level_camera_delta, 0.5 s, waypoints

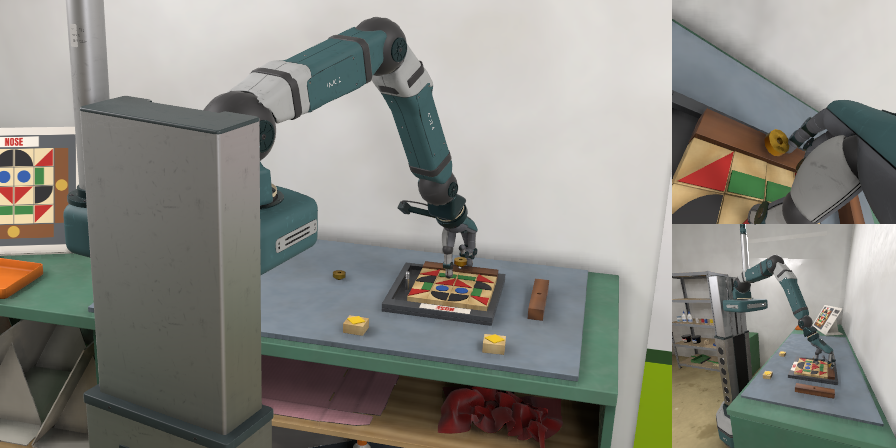R 274 760 1903, 3 100 -1, 63 -1 78, 42, tips 15 9 124, 14 89 125, 6 44 74. Base. Camera 821, 1 33 94, 100 -2 0

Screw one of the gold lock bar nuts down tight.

R470500502502499502497t500500500i502492501m500500499 B500500499
